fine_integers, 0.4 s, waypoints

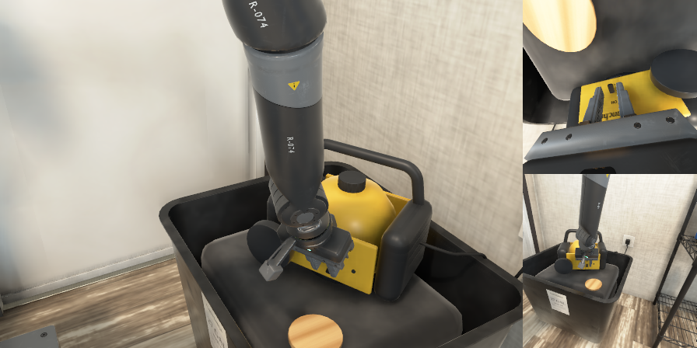R 693 13 208, 42 21 -88, -46 89 -1, 25. Camera 285 -517 758, 41 77 -49, 88 -47 1
69329,1270,20752,-6341,25828,1470,2509

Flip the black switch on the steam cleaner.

70404,1769,18415,-6326,25825,1458,2509
